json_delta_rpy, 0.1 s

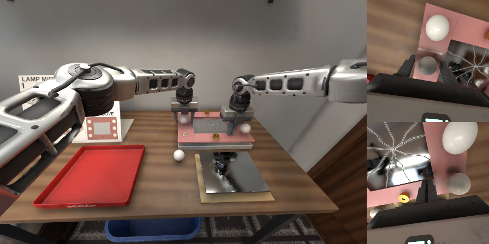R 552 -155 832, 0 0 -100, 13 -99 0, 3. L 605 53 842, 16 2 -99, 13 -99 0, 62. Base. Head 6 36. Camera 125 9 1176, 81 8 -58, 10 -100 0

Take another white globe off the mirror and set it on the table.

{"right": {"grip": 0.06}}
